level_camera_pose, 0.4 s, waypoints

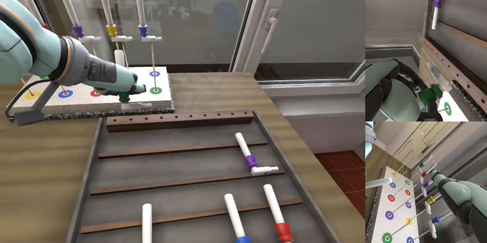R 22 79 374, -23 97 8, -91 -24 34, 25, tips 46 87 63, 22 121 81, 3 129 86. L -107 222 297, -9 78 62, -99 0 -14, 10, tips 15 -23 91, 15 -54 91, 6 -38 53. Base. Head -9 23. Camera 375, 4 71 70, 100 -6 0
R505520343477597508409476534025t500500500i500500500m500500500 L473555324491578562401500486010t500500500i500500500m500500500 B500500500 E500500

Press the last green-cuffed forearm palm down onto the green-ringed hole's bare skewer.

R486518359478595523417470547025t501500500i500500501m500500501 L471535355487543590401500486000t500493497i502508497
